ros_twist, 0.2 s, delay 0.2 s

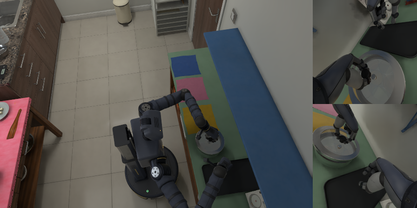R 470 -260 932, 0 0 -100, 82 57 0, 13, tips 15 27 125, 15 66 126, 7 43 74, -10 40 66, -22 39 59. L 479 -62 901, 0 0 -100, -82 58 0, 17, tips 15 -27 124, 24 -60 126, 7 -58 125, -10 -42 56, -22 -42 51. Base. Camera 52 -527 2378, 7 50 -86, 97 -23 -6

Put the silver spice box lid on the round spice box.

right_twist: {linear: {x: 0.000, y: 0.000, z: 0.000}, angular: {x: 0.00, y: 0.00, z: 0.00}}
right_gripper: {position: 0.013}
right_thumb: {thumb_x: 0.000, thumb_y: 0.000, thumb_z: 0.000}
right_index: {index_x: 0.000, index_y: 0.000, index_z: 0.000}
right_middle: {middle_x: 0.000, middle_y: 0.000, middle_z: 0.000}
right_ring: {ring_x: 0.000, ring_y: 0.000, ring_z: 0.000}
right_little: {little_x: 0.000, little_y: 0.000, little_z: 0.000}
left_twist: {linear: {x: -0.006, y: 0.003, z: -0.009}, angular: {x: 0.00, y: 0.00, z: 0.00}}
left_gripper: {position: 0.002}
left_thumb: {thumb_x: 0.000, thumb_y: 0.000, thumb_z: 0.000}
left_index: {index_x: 0.000, index_y: 0.000, index_z: 0.000}
left_middle: {middle_x: 0.000, middle_y: 0.000, middle_z: 0.000}
left_ring: {ring_x: 0.000, ring_y: 0.000, ring_z: 0.000}
left_little: {little_x: 0.000, little_y: 0.000, little_z: 0.000}
cmd_vel: {linear: {x: 0.000, y: 0.000}, angular: {z: 0.00}}
